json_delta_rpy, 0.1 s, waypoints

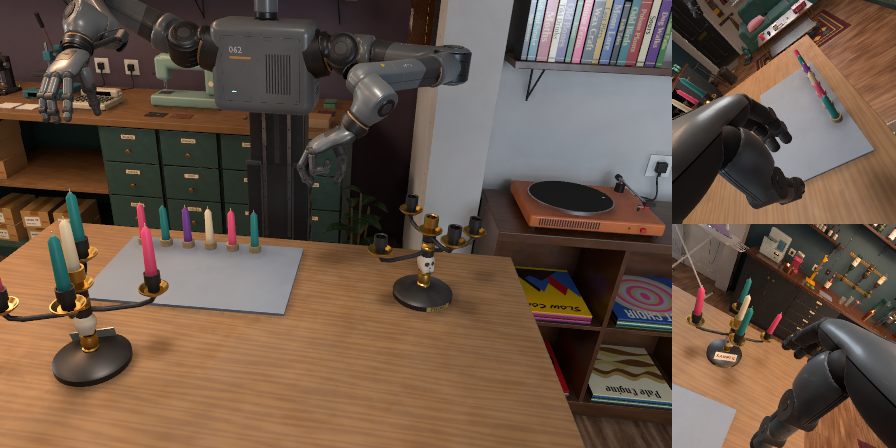R 522 -299 1254, 15 13 -98, 99 -8 14, 96, tips 17 -13 122, 29 106 123, 6 107 125, -18 107 121. L 446 217 1115, -3 -1 -100, -14 99 -1, 43, tips 17 -17 123, 26 -76 124, 6 -76 124, -13 -40 66. Camera 1568 350 1557, -89 -8 -44, -11 99 3

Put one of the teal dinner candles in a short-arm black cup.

{"right": {"position": {"x": -0.4, "y": 0.5, "z": -0.4}}, "left": {"position": {"x": -8.0, "y": -50.7, "z": -6.5}, "rotation": {"roll": 0.2, "pitch": -0.5, "yaw": 5.5}, "grip": 0.46, "thumb": {"thumb_x": -0.1, "thumb_y": -0.1, "thumb_z": 0.0}, "index": {"index_x": -0.1, "index_y": 0.1, "index_z": 0.0}, "middle": {"middle_x": 0.0, "middle_y": -0.3, "middle_z": -0.5}, "ring": {"ring_x": -0.2, "ring_y": -0.2, "ring_z": -0.6}}}
